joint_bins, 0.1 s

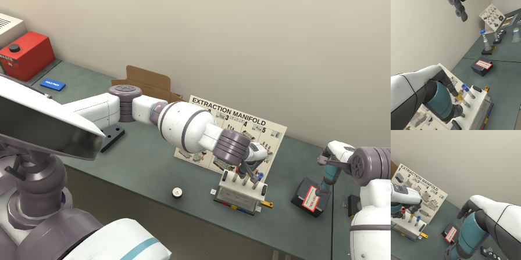R joints 83 78 -46 115 82 -73 18, 636 -404 416, 0 0 -100, 95 31 0, 59, tips 22 3 153, 21 113 155, 9 54 93. L joints 86 10 -74 110 31 -99 72, 614 -212 259, 5 0 -100, -98 21 -5, 14, tips 22 -34 153, 23 -82 155, 9 -54 92. Torso joints 504. Camera 39 -313 1063, 56 33 -76, 61 -78 11

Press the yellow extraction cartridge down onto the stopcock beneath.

128 128 128 128 128 128 128 127 128 128 128 128 128 128 128 128 128 128 128 128 128 128 128 128 29 128 128 128 128 128 128 128 128 128 128
